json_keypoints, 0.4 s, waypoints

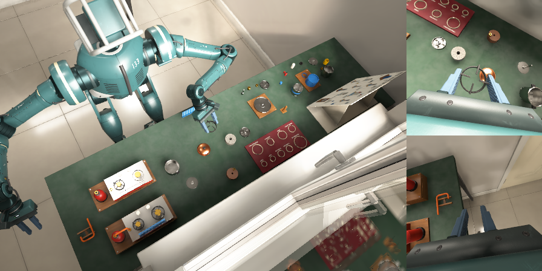R 470 -579 133, 58 -1 -82, -2 -100 -1, 29. L 435 269 144, 55 17 -82, 29 -96 -1, 58. Base. Camera 826 -143 1299, -29 28 -92, 52 85 9
{"right": {"points": [400.9, -578.2, 231.4, 470.8, -554.6, 133.7, 469.7, -603.4, 133.3]}, "left": {"points": [370.0, 249.1, 242.5, 446.6, 232.4, 143.7, 424.3, 306.6, 144.3]}, "base": [0.0, 0.0, 0.000]}

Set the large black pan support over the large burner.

{"right": {"points": [400.9, -578.3, 230.9, 470.8, -554.7, 133.1, 469.6, -603.5, 132.7]}, "left": {"points": [374.3, 115.5, 248.9, 440.9, 75.5, 150.3, 445.0, 149.0, 150.8]}, "base": [0.0, -0.2, 0.000]}
